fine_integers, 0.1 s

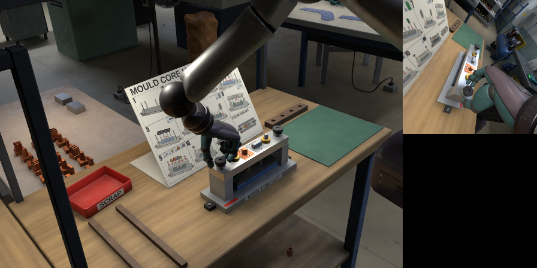R 524 225 128, 0 0 -100, 7 -100 0, 36, tips 15 20 124, 23 71 125, 7 72 125, -10 42 59, -22 40 53. Base. Camera -212 664 702, 76 -41 -50, -50 -87 -6
52363,22517,12780,-31386,-1131,-33,3621,1482,2024,12410,2320,7124,12533,674,7165,12495,-988,4151,5866,-2213,4039,5307,0,0,0

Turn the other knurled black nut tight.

52288,22474,12895,-29817,-9869,-9,3491,1483,2168,12349,2345,7150,12591,574,7165,12495,-988,4151,6266,-2113,3939,5507,5,-1,-1
